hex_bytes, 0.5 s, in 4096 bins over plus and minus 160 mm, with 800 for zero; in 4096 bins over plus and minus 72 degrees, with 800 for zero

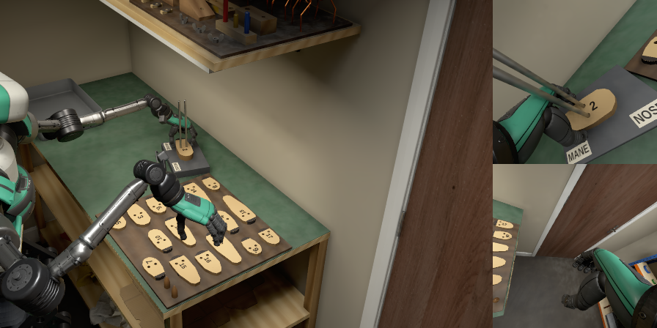R -82 900 1030, 1 100 0, 100 -1 5, 61, tips 15 9 124, 21 85 126, 4 85 125, -12 86 122, -28 88 109. L -211 1190 1905, 1 100 1, -95 2 -31, 54, tips 15 -10 124, 24 -80 126, 6 -77 125, -10 -43 56, -22 -41 51. Base. Camera 1248, 2 56 83, 100 -3 0

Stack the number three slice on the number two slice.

8008008008008008005A7800800800800800800800800800800800800800800800702AB861C7FE7FC7A93FC80084780180178480080175D80080681C87780380F84A800800800
